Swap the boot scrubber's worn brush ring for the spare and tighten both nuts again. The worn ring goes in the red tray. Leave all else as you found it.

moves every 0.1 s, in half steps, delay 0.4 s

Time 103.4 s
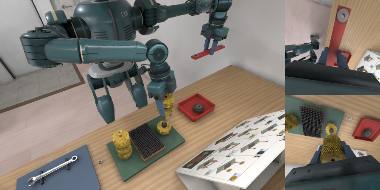C542 R515600349518598489554499584056e430537347 L578588430500600500552500415027e575549504

hold
R499510506
R501508507503500504500
hold
R504508506
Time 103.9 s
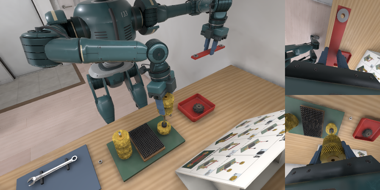C542 R514600349518598488555500584056e430536347 L578588430500600500552500415027e575549504

R504508504
R504508502
hold
R504508500
R503508499
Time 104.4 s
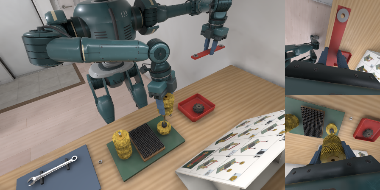C542 R515600350516598488555501584056e431536347 L578588430500600500552500415027e575549504

R500508496
hold
R498508495
R496508496
R492508494
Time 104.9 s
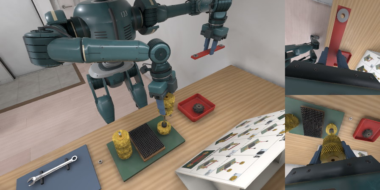C542 R515600349516598489555500584056e432537347 L578588430500600500552500415027e575549504

R498502495
R502500496
R502504496
R501506498500500500500
R501508498501500498500
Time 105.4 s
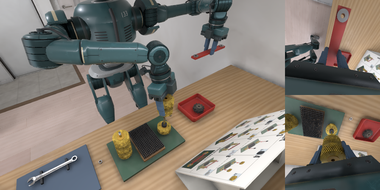C542 R515602349517598490554499584056e431537347 L578588430500600500552500415027e575549504

R501508498
R500508500502500501500
R500508500
R500510500
R500508500
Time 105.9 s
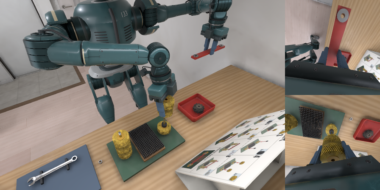C542 R515603349517598490554499584056e431538347 L578588430500600500552500415027e575549504

R499508502502500501500
R499508502
R499508502
R500506500
R500508500
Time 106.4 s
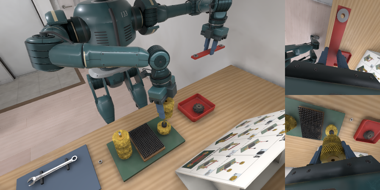C542 R515605349516598492555498584056e432540347 L578588430500600500552500415027e575549504

R500508500
R499510502
R499508502502500501500
R499508502
R499510502
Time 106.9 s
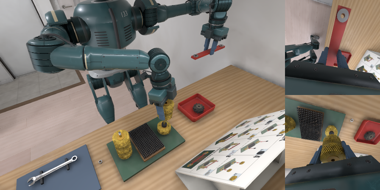C542 R515608349516598492554498584056e432541347 L578588430500600500552500415027e575549504

R499510502
hold
R500504500
R500504500500500500500
R500506500
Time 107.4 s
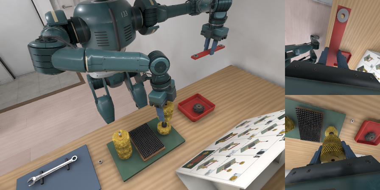C542 R515610349516598492555498584056e432542347 L578588430500600500552500415027e575549504

hold
R500504500
R500504500
R500506500
R500506500
